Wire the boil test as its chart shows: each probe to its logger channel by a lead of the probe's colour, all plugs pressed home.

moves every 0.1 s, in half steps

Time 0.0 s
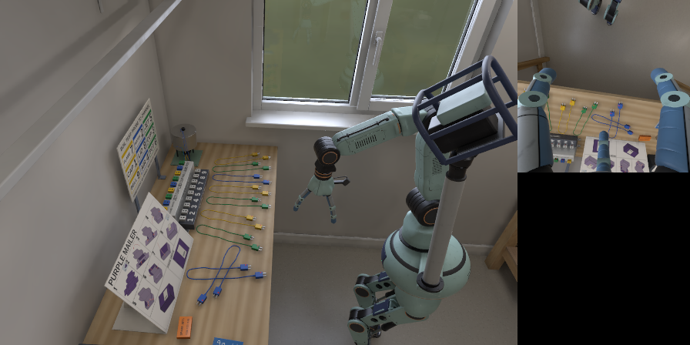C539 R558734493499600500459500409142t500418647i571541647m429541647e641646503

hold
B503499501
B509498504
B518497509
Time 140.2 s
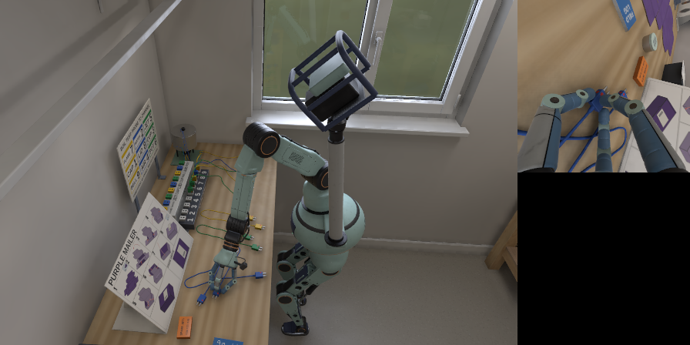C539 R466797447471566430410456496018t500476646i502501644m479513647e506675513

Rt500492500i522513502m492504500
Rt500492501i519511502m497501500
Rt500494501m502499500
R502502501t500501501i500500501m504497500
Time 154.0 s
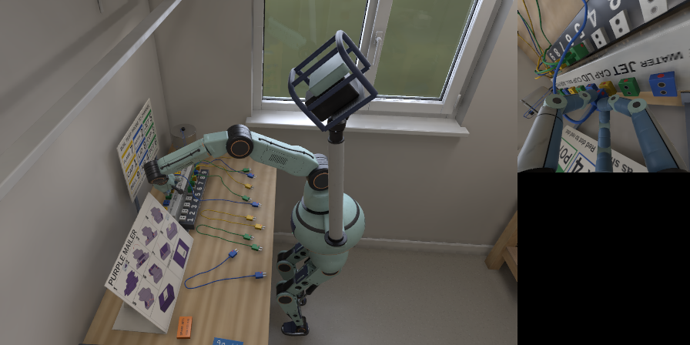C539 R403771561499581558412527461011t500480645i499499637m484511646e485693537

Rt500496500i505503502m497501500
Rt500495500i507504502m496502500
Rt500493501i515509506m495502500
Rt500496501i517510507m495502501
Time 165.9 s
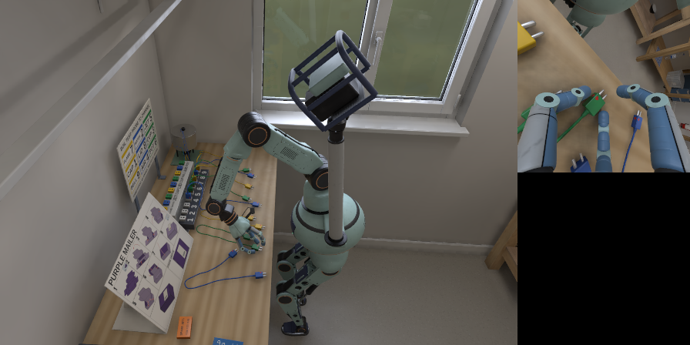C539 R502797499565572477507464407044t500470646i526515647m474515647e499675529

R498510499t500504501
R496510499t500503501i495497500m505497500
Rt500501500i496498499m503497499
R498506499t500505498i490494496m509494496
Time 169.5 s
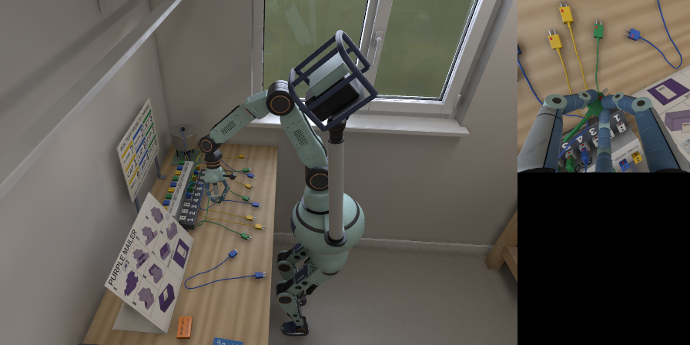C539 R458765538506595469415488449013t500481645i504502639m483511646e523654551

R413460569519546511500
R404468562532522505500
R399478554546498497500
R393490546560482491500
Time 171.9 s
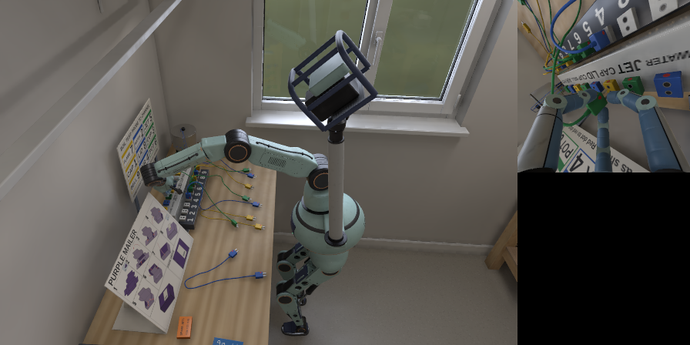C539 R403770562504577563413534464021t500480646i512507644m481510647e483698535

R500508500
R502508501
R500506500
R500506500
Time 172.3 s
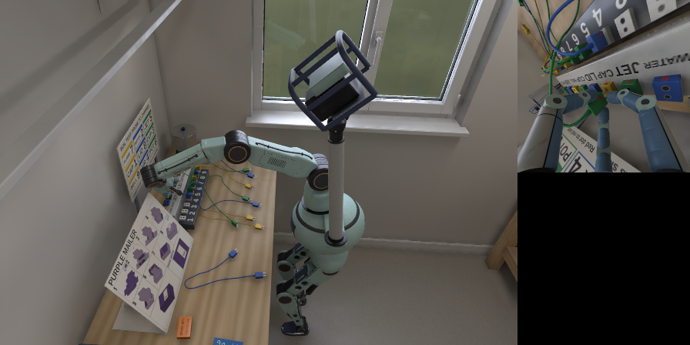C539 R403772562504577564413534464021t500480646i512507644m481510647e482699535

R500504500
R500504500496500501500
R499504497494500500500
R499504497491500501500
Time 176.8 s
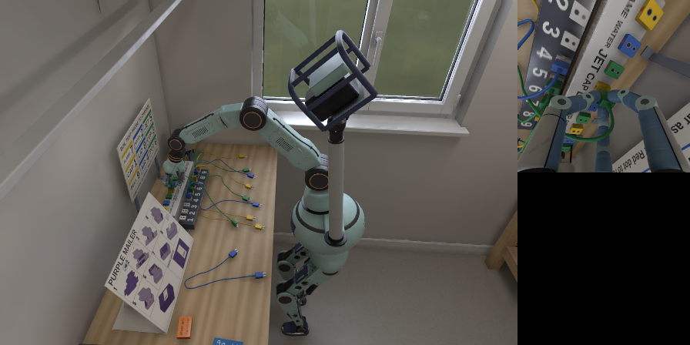C539 R405770565474597501404474506014t500485646i514507646m487507646e499673554

Rt500510497i488494495m512494495
Rt500517491i479489487m521489487
Rt500514493i482490489m518490489
Rt500513493m518491489
Rt500513493i482491489
Ri481490488m519490488
Rt500514492
Rm520490487
Rt500515492i480490487
R500496500i479490486m521490486
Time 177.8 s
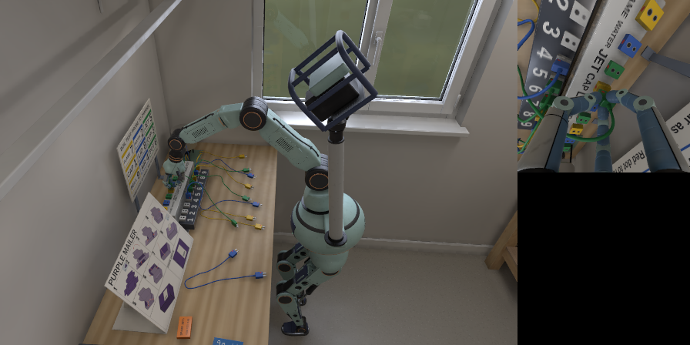C539 R405770565474597501404474506009t500489645i512506645m488506645e499673554

R500490500t500515491i479489486m521489486
R500480500501500503500i478489486m522489485
R504468501501500504500t500517490i477488484m523488484
R511448498500502506500t500517490i476488483m524488483
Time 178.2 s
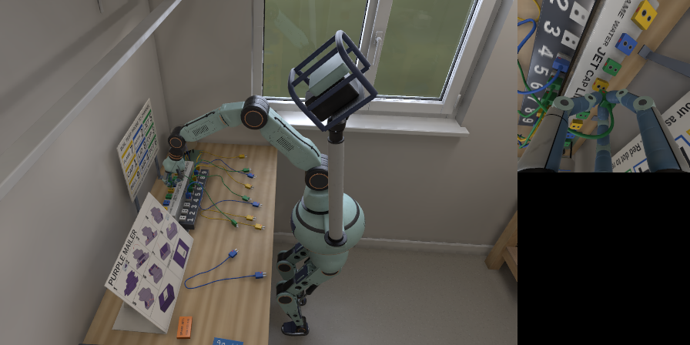C539 R405766565473596502404473506008t500489645i512506645m489506645e501671554

R522434493501502509500
R539438478501500509500
R558454461
R566490451501498498500
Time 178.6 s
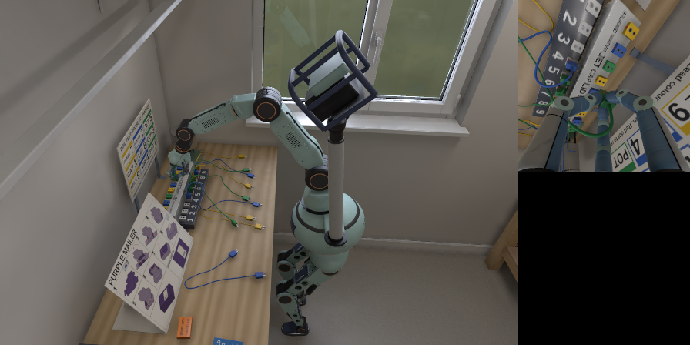C539 R413754560467594502406467506008t500489645i511506645m489506645e513661551

R561528453500498494500
R541566468499498491500
R522592486499500491500
R510590495500502494500
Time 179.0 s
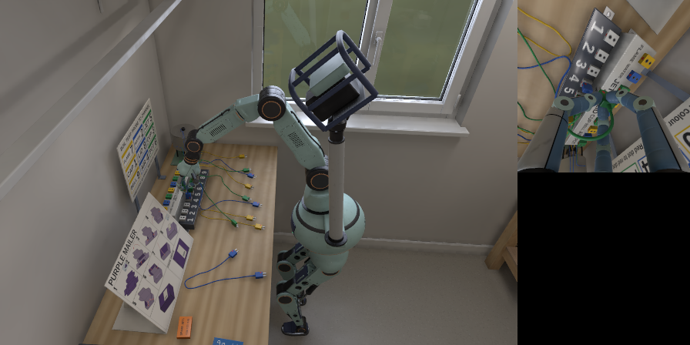C539 R422766553471596502404471505008t500489645i511506645m489506645e513660549

R507572498
R504544499
R502522501
hold
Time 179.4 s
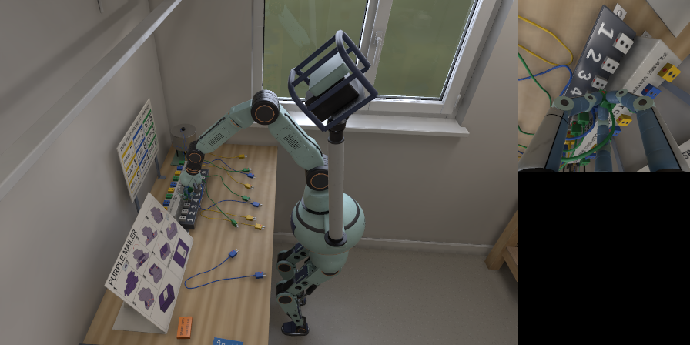C539 R423777553473596502404473506008t500489645i511506645m489506645e509664549

R500502500
R500500500m525488482
hold
R500502500
R500508500499498497500
R502514501499496496500
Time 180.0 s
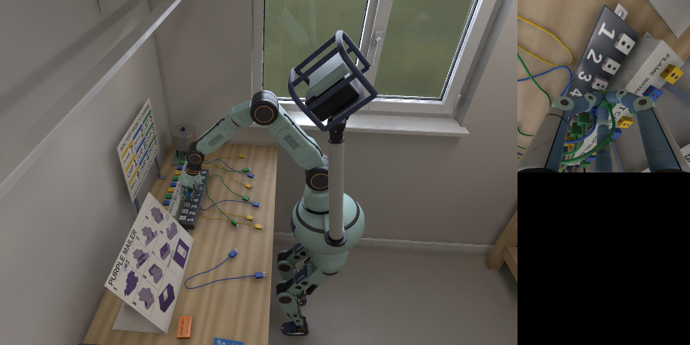C539 R423778553473596502404473506008t500489645i512506645m489506645e508664549

R501512503
R500508500500498500500
R500508500
R500508500
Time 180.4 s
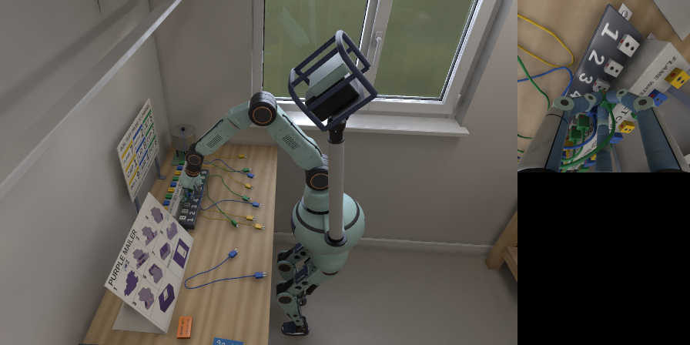C539 R423780553474597501403474504008t500489645i512506645m489506645e507665550

R500508500
R500508500
R500506500
R500504500
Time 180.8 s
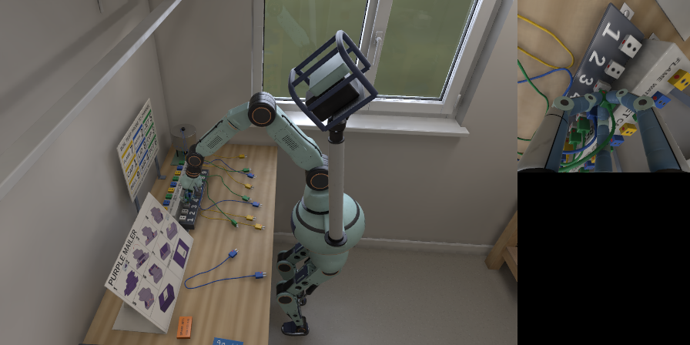C539 R423781553474597501403474504008t500489645i512506645m489505645e506666550

hold
hold
R500510500t500518489i474488481m527488480
R500516500i473488481
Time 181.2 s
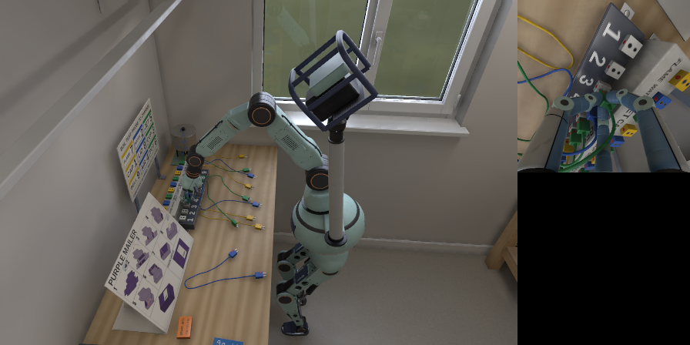C539 R423782553474597501404474504008t500489645i511506645m489506645e506666550

R502520501
R502522501
R502526501t500519488i475485481m526486481
R500528500
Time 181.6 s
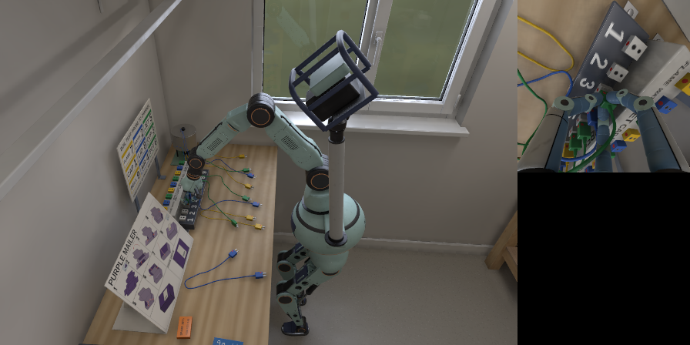C539 R424784553473596501404473504007t500490644i511506645m489506645e505667550

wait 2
R500518500
hold
R500516500
R500510500
R500502500
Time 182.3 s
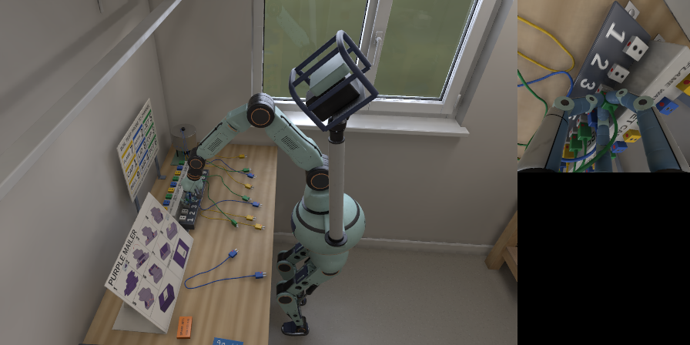C539 R424785553473596502404473504006t500492643i511506645m489505645e505667550

R500498500
R500496500
R500496500
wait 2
R500500500t500514492i478489485m522489485
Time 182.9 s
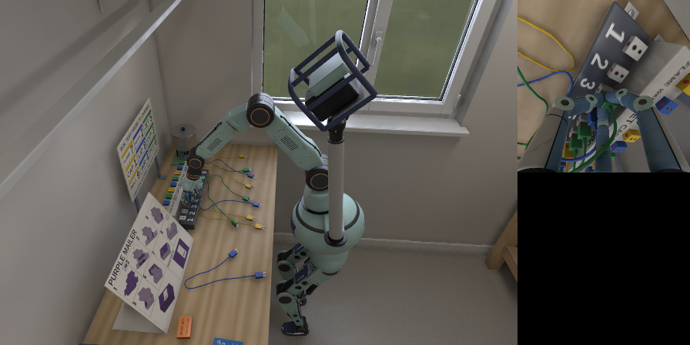C539 R424784553474597501403474504006t500491644i511505645m489505645e505667550

R500504500t500512493i480490487m520490487
R500506500t500506496i486493492m514493492
Rt500495500i498500498m502501498
Rt500487503i507506502m493506502
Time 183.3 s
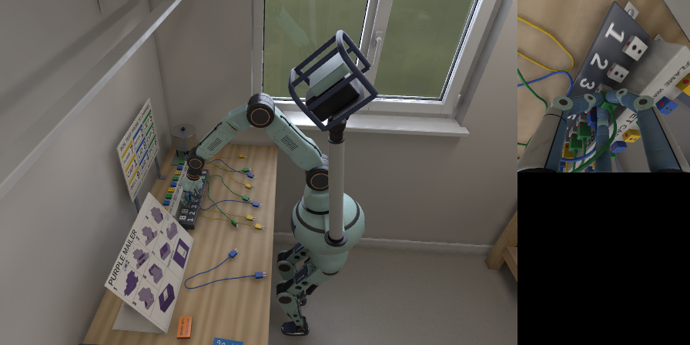C539 R424785553474597501404474504010t500489644i512506645m488505645e505667550

Rt500486503i508507502m492507502
Ri509507502m491507502
Rt500496501i505503501m492505502
Ri501501500m492504501
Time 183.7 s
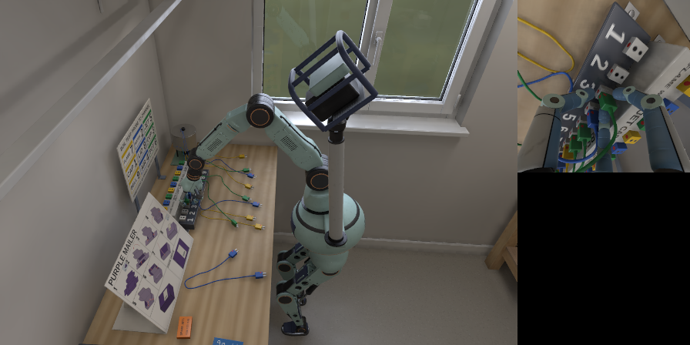C539 R424785553474597502404474504030t500476647i521512647m483511646e505667550

R499500502t500499500i501500500m491504501
R501492503
R504478501t500494500i505502500m487505501
R504452499t500494500i505503500m488505501
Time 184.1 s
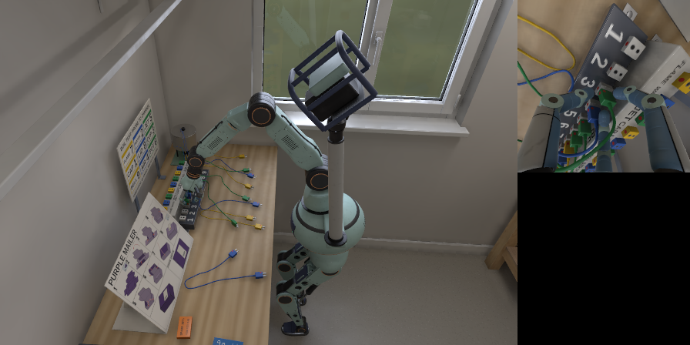C539 R424782553474597501403474504040t500473647i523513647m473516647e506666550

R506428496
R506406489m499500500
R503396486m505497500
R502416488
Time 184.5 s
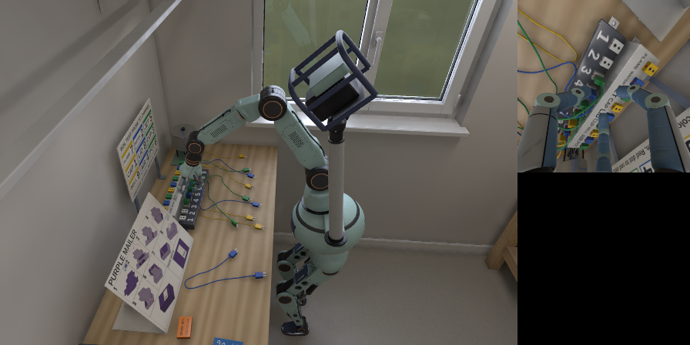C539 R425761551474596501404474504047t500470647i526515647m470517647e515659549

R501446492
R501476496
R501492498
hold
hold
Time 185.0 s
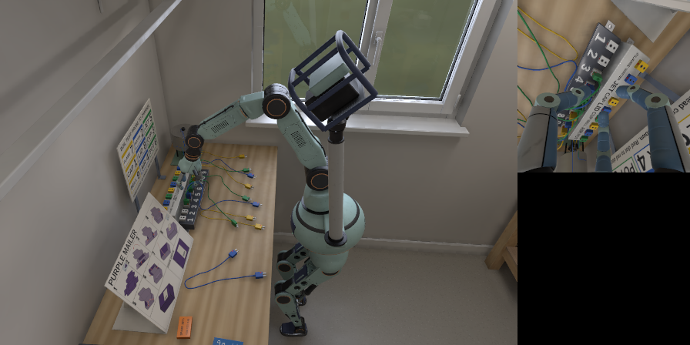C539 R426757550474597501403474504044t500470647i526515647m473515647e519657548

hold
B499505500
B499513501
B499521502
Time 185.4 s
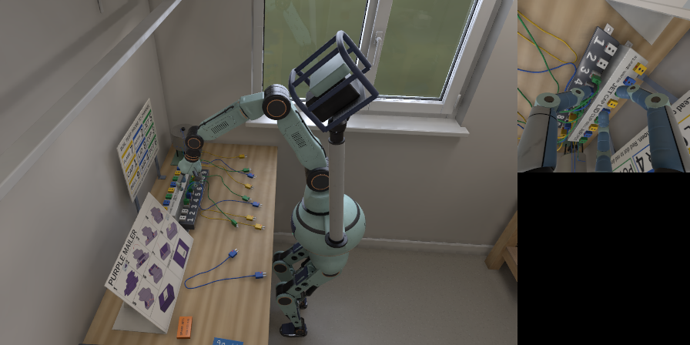C539 R426757547474597501403474504044t500470647i526515647m473515647e519657546

B499527503
B498529503
B498528503
B498524502
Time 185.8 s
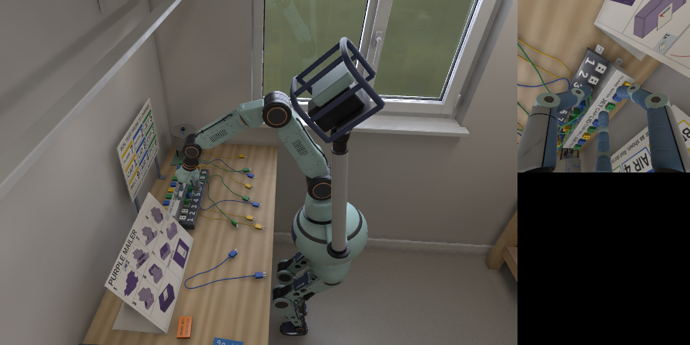C539 R426757533474597501403474503044t500470647i526515647m473515647e519657534

B499518501
B500509501
hold
hold
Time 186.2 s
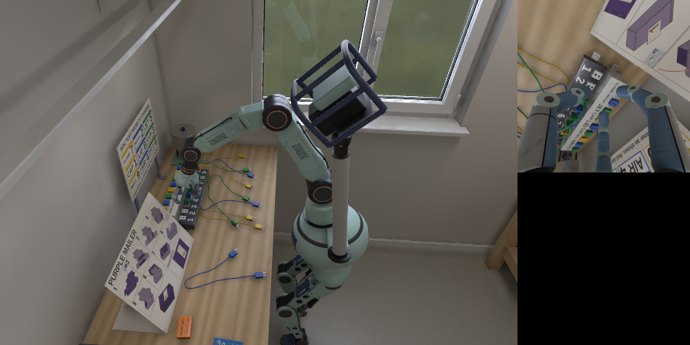C539 R425757528474597501403474503044t500470647i526515647m473515647e518657528

hold
hold
hold
hold
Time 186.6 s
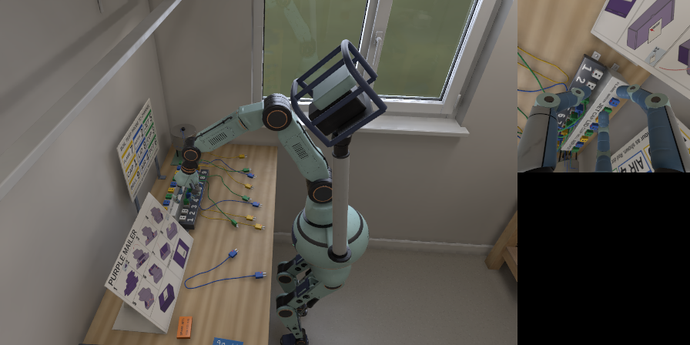C539 R425757529474597501403474503044t500470647i526515647m473515647e518657529

R503500499500498500500
R514500490501490496500
R529500476501478492500
R555500458501458485500
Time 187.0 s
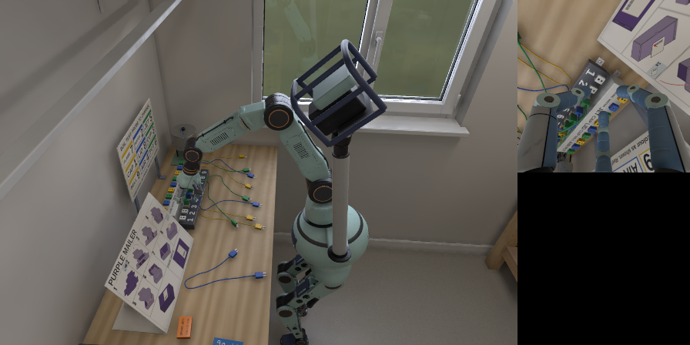C539 R430757525478598499403478491044t500470647i526515647m473515647e520656528

R577502442502438477500
R586510435501430473500
R587518431497426472500
R587528431493426470500
